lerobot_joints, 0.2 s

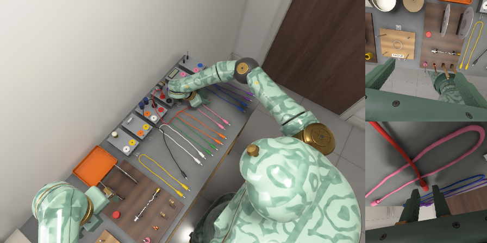R joints 109 19 -132 70 -121 121 -57, 528 -307 26, -35 -59 -72, 86 -51 -1, 24. L joints -4 125 37 111 164 -112 75, 417 329 314, 0 0 -100, 0 -100 0, 110. Torso joints 237. Base. Camera 215 219 974, 30 -34 -89, -74 -67 0
{"right_j1.pos": 109.0, "right_j2.pos": 19.3, "right_j3.pos": -132.2, "right_j4.pos": 70.0, "right_j5.pos": -121.1, "right_j6.pos": 121.0, "right_j7.pos": -56.9, "right_grip.pos": 22, "left_j1.pos": -4.0, "left_j2.pos": 125.2, "left_j3.pos": 37.2, "left_j4.pos": 110.6, "left_j5.pos": 164.0, "left_j6.pos": -112.5, "left_j7.pos": 74.8, "left_grip.pos": 100, "t1.pos": 236.6, "forward.pos": 0.0, "left.pos": 0.0, "turn_left.pos": 0.0}

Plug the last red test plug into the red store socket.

{"right_j1.pos": 106.3, "right_j2.pos": 18.2, "right_j3.pos": -131.4, "right_j4.pos": 67.2, "right_j5.pos": -123.3, "right_j6.pos": 122.6, "right_j7.pos": -58.1, "right_grip.pos": 22, "left_j1.pos": -4.1, "left_j2.pos": 125.2, "left_j3.pos": 37.2, "left_j4.pos": 110.7, "left_j5.pos": 163.9, "left_j6.pos": -112.4, "left_j7.pos": 74.8, "left_grip.pos": 100, "t1.pos": 237.3, "forward.pos": 0.0, "left.pos": 0.0, "turn_left.pos": 0.0}
